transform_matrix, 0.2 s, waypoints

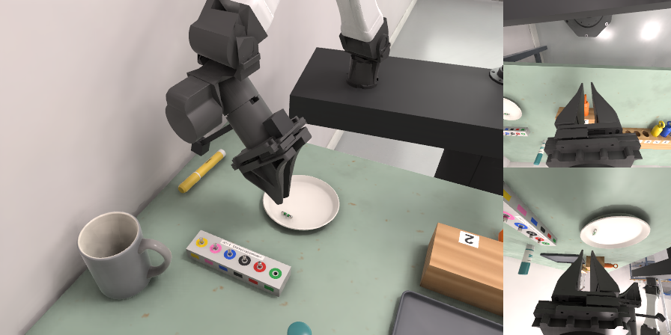R 449 -367 58, 18 64 -74, -96 27 0, 14. L 272 -19 110, 0 -1 -100, -1 100 -1, 14. Camera 862 -247 489, -70 -28 -66, -35 94 -3
right matrix: -0.203 -0.962 0.185 0.449 -0.715 0.274 0.644 -0.367 -0.670 -0.002 -0.743 0.058; gripper: 0.014
left matrix: -1.000 -0.012 0.004 0.272 -0.012 1.000 -0.011 -0.019 -0.004 -0.011 -1.000 0.110; gripper: 0.014

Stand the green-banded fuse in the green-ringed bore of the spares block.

right matrix: -0.210 -0.954 0.213 0.442 -0.668 0.299 0.682 -0.369 -0.714 0.000 -0.700 0.053
left matrix: -1.000 -0.012 0.005 0.272 -0.012 1.000 -0.012 -0.019 -0.005 -0.012 -1.000 0.110
